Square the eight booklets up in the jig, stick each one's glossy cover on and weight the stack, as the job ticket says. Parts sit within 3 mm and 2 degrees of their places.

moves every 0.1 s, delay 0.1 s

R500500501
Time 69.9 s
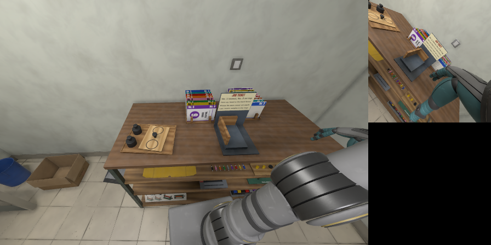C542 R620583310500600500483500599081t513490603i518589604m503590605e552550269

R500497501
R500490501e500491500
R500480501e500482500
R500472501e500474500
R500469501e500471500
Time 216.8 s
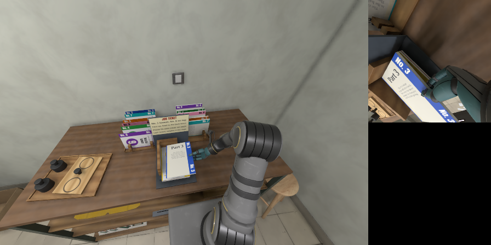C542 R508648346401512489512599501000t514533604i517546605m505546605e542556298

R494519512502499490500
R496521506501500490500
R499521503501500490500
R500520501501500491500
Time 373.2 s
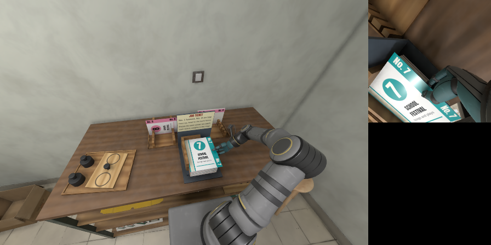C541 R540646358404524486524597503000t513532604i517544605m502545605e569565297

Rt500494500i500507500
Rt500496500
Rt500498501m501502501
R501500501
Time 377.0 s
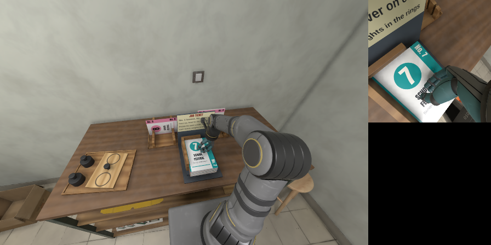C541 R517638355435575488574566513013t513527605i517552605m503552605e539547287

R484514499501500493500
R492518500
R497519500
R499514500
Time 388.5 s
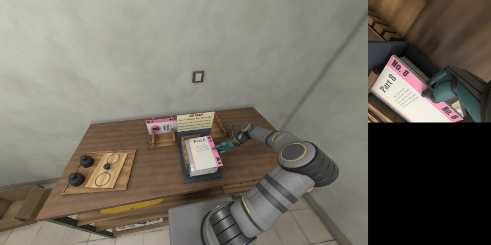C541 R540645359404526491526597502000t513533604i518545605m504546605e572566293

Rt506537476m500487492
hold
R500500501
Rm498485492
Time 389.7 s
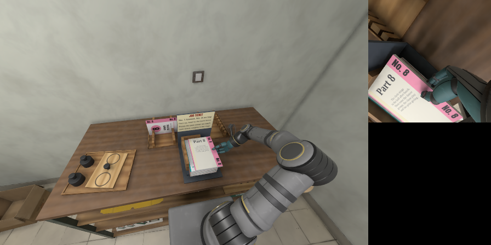C542 R542654360405529492529596503007t513530604i518549606m507550605e574573294

R501500500t499497501i500504500m498502500
R507501501i500501500m497500500
R514501502
R519500503m498499500
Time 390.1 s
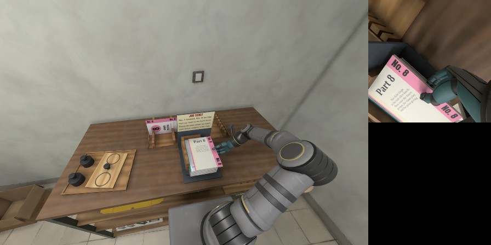C541 R541646359405529491529596503014t513526605i518553605m505552605e572565293

R520498501500499499500
R515495496500496499500t500501500e504502497
R509492492500493499500e502499495
R502491490500493499500
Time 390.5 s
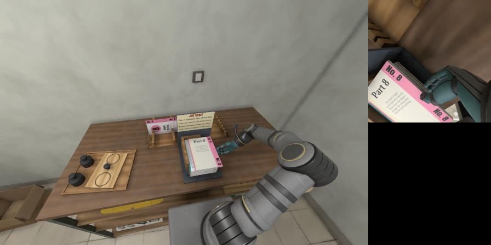C541 R547645359405530489529596504013t513526605i518552605m504552605e573567293

R496492491500494499500
R490495494
R485498496
R482499498
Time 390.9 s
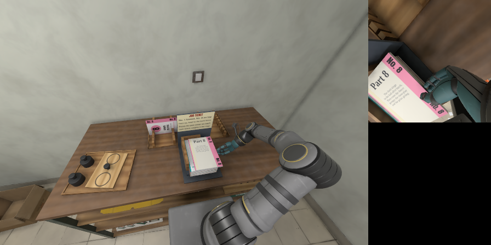C541 R545643356406531484530595505012t513527605i518552605m504552605e573565292

R481500499
R483500502
R486500504
R491500504
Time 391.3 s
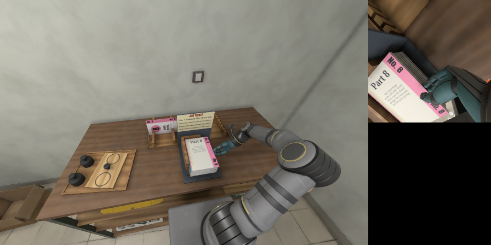C541 R540643356406531483530595505012t513527605i518552605m504552605e571564292

Rm499501501
hold
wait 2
R504499501
R510496502
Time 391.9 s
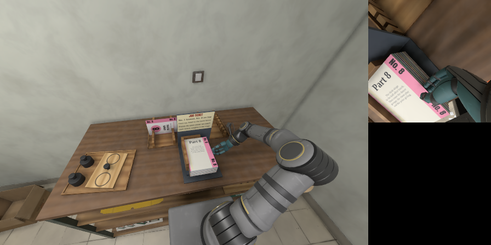C541 R539643356406531483530595506012t513527605i518552605m503552605e570564293

R514487503m501501500
R514477503m501500500
R508464505500498498500
R502455507501496496500e487487495
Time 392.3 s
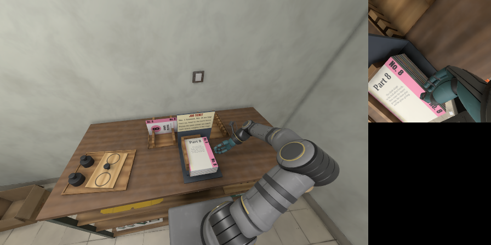C541 R542640357406531483530595505013t513527605i518552605m504553606e570563292

R492449511502491492500e482485499
R483448516503487488500e477486504
R471447521505483484500e472487511
R462445525506479481500e469490516
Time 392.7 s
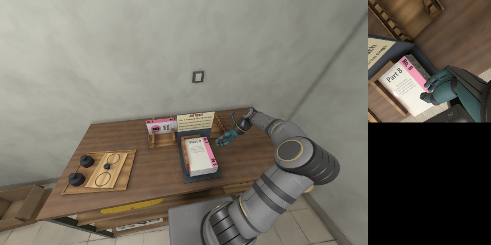C541 R541626360410538477537593510013t513527605i518552605m504552606e565559292

R456445526508477479500e468493520
R453446527510476479500
R452449527512475479500
R451452527514475480500
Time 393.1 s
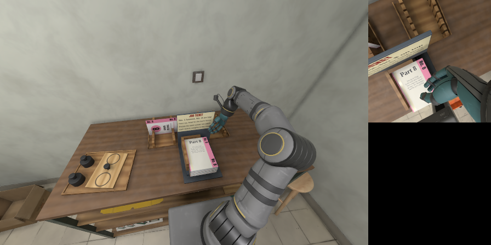C541 R529609367429558461551581528013t513527605i518552605m504552606e555556297

R450457527515475481500
R449463527516475483500
R448471528517475484500
R448479529519475485500
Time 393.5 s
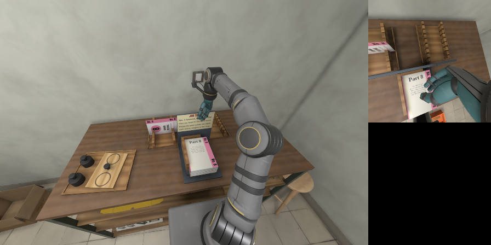C541 R515595376455578456556563554013t513527605i518552605m504552606e544558306

R447489530520475487500
R446499531520474488500
R445510532521474490500
R444521533521474491500
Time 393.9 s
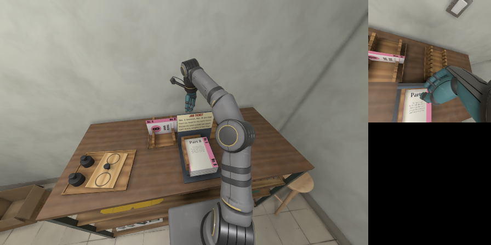C541 R499591385480591464545541579013t513527605i518552605m504552606e531561312

R443532533522473493500
R442540533522473494500e486512510
R442547533522472496500
R443550532521473498500
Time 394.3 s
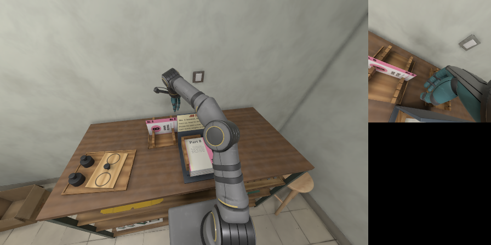C541 R481599396496599483522517596012t513527605i518552605m504552606e524565315

R447549529520474500500
R454545525518477501500
R464536519514482502500
R474527514510487502500
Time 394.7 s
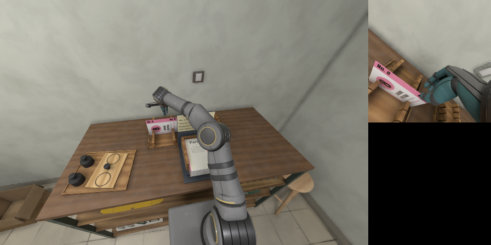C541 R464614406501600505494495600012t513527605i518552605m504552606e520570319

R485517509506492502500
hold
hold
hold
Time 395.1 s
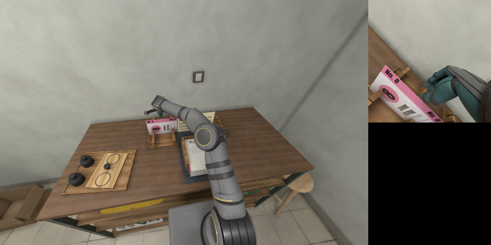C541 R457621410498599513483486598012t513527605i518552605m504552606e518573321

hold
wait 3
R502499500
hold
hold
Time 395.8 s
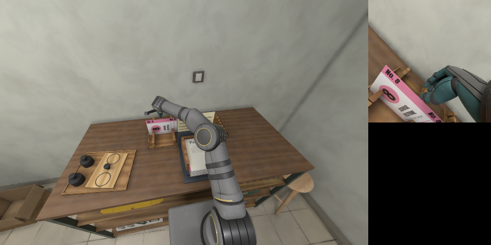C541 R457622410498599514482486597012t513527605i518552605m504552606e519573321

hold
R501507500
R501515499
R501521499
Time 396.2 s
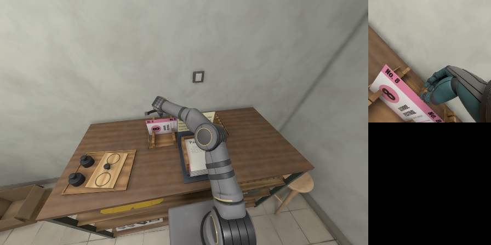C541 R457622410497599514482486597012t513527605i518552605m504552606e519573321

R501522499
R501521500
R501519500
R501513500
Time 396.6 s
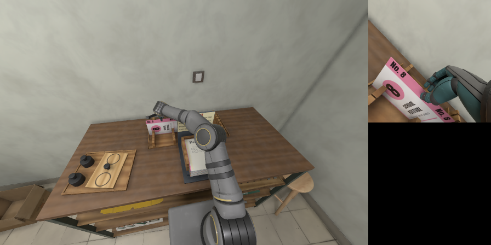C541 R457630410497599514482486597012t513527605i518552605m504552606e519574322

hold
hold
hold
hold
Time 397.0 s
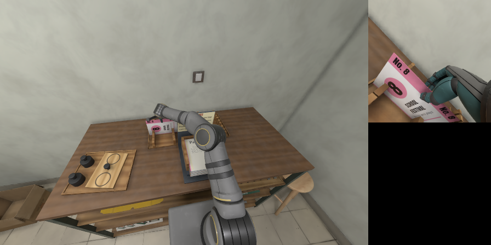C541 R457632410498599514482486597012t513527605i518552605m504552606e519575322

Rt500504500i500498501m500496500
Rt500506500i500496501m500494500
Ri500495500m500494500
Rt500506499i500493499m500494499
R501498500i500493499
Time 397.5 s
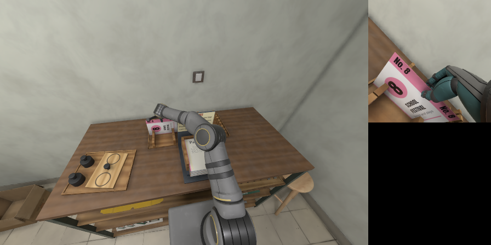C541 R457632410497599514482486597003t513532605i518548606m504547606e519575322

R501489500t501510496i499492497m500496498
R501478500t503524488i498485492m500492495e503498499
R501465500t506535477i498478486m500488492
R500455500t506536476i497477485m501487492
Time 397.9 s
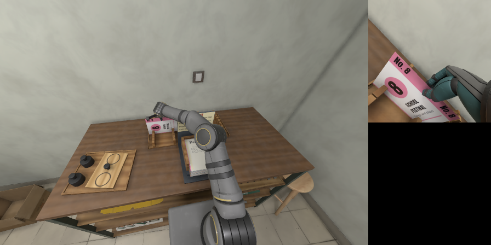C541 R457628410498599514482486597000t513536604i519543605m504544605e519574322

R498454497499502500500i496477486
R495458491497504500500t505534477
R491466482494507499500
R488473474491510499500i498476485
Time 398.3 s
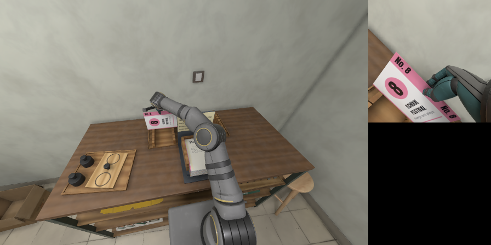C542 R459623410498599512486488598000t513537603i518544605m503544604e520580321

R487480463487514499500
R490485455484518499500
R497488449481521500500
R507490448479523501500
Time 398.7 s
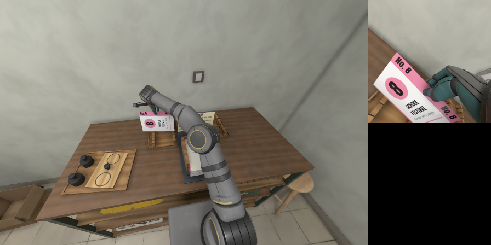C542 R456616399500600498501502600000t512537603i517544605m502544604e514579318

R519493449477523503500
R528495450477523505500e523481492
R538497453477523506500e535478490
R545499455477523507500
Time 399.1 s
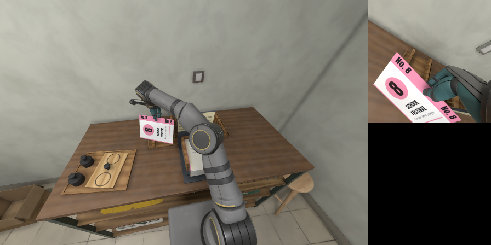C542 R461614382492597476525525593000t512537603i517544605m502544604e516574315

R551502458477523509500
R555505460477523510500
R559508464478523512500
R562510467479522513500
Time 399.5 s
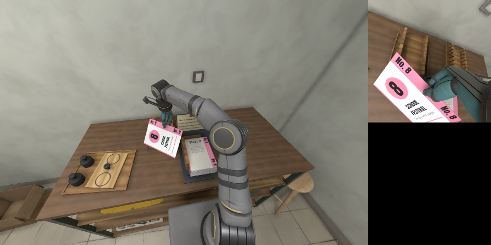C541 R473607366475587457542549576000t512537603i517544605m502544604e527558309

R564513472480522514500e540483468
R565516476480522515500
R565518480481523517500
R566520484483523518500
